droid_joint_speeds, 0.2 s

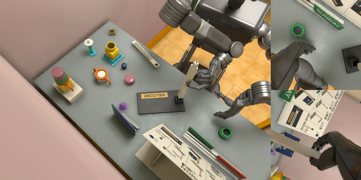R joints 132 -6 -105 116 -125 113 -132, 441 8 1048, 59 -77 -25, 79 61 1, 18, tips 15 29 124, 24 61 125, 6 61 125, -10 42 56, -22 42 51. L joints 62 54 -37 125 86 -100 121, 399 166 918, -19 -74 -65, -50 -50 71, 96, tips 15 12 123, 21 -106 124, 4 -106 125, -13 -107 122, -28 -104 102. Torso joints 201. Base. Camera 907 43 1826, -35 -24 -90, -55 83 0

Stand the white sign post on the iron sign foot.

[-0.16, 0.01, 0.02, 0.02, -0.12, 0.08, -0.03, 0.97, 0.000, 0.000, 0.000, 0.000, 0.000, 0.000, 0.000, 0.000, 0.000, 0.000, 0.000, 0.000, 0.000, 0.000, 0.000, 0.01, 0.00, 0.00, 0.00, 0.00, 0.00, 0.00, 0.00, 0.000, 0.000, 0.000, 0.000, 0.000, 0.000, 0.000, 0.000, 0.000, 0.000, 0.000, 0.000, 0.000, 0.000, 0.000, -0.001, 0.000, 0.000, 0.00]
